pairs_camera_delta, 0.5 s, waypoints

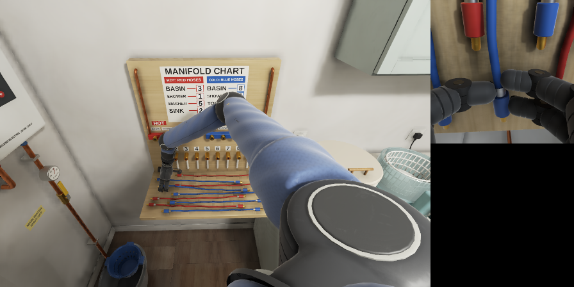R -304 267 1207, -20 82 54, -3 55 -84, 7, tips 0 -18 158, 15 7 159, -15 17 160. Base. Head -48 37. Camera 966, 0 -80 -60

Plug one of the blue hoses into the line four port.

position x=+14 y=-24 z=-14 rotation rx=-4.9 ry=+14.4 rz=+10.4 grip=-7 thumb thumb_x=+0 thumb_y=+14 thumb_z=-8 index index_x=+0 index_y=-11 index_z=-5 middle middle_x=+0 middle_y=-11 middle_z=-6
